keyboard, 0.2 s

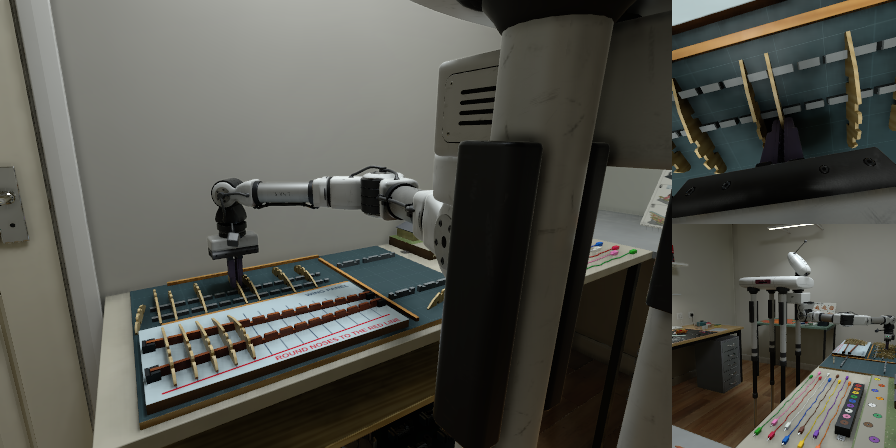R -250 352 840, 0 100 0, -86 0 -50, 4. Base. Camera 388, 0 24 97, 100 0 0

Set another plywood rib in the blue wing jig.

> r3 x4
